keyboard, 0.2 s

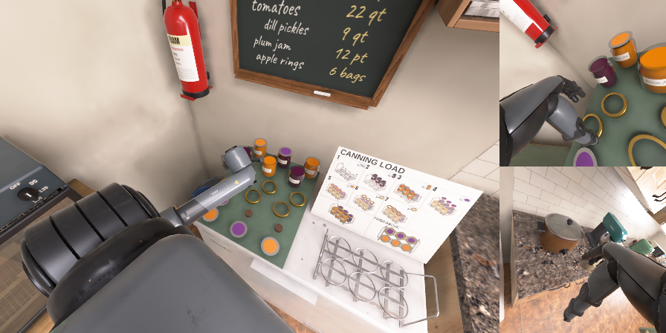R 626 297 -112, 2 100 0, 97 -2 25, 96, tips 17 -13 122, 29 106 123, 6 107 125, -18 107 121. L -68 629 530, -2 100 3, 36 3 -93, 78, tips 16 1 124, 28 -94 125, 6 -94 125, -13 -41 66. Base. Camera 740, 0 75 66, 100 0 0

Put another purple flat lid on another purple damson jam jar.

L> a24 f20 s38 q10
